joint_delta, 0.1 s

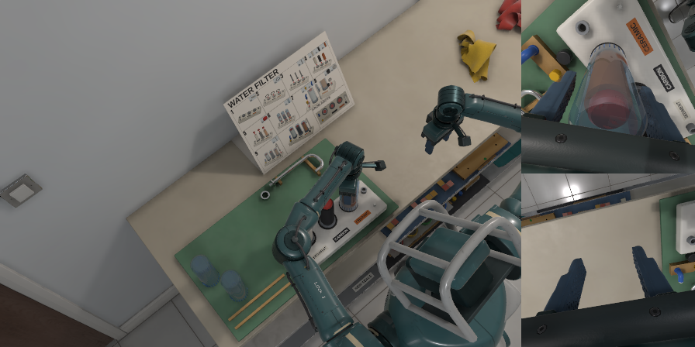R joints 103 78 -82 116 102 -107 40, 361 -360 1062, 0 0 -100, 0 100 0, 54. L joints 100 -7 -99 69 103 -84 115, 452 -109 968, 0 -1 -100, -66 75 0, 71. Torso joints 380. Base. Camera -39 374 2393, 44 -20 -88, -62 -78 -13

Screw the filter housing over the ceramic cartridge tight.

R501500501499501499500500 L513498484501517512768500 B500500500
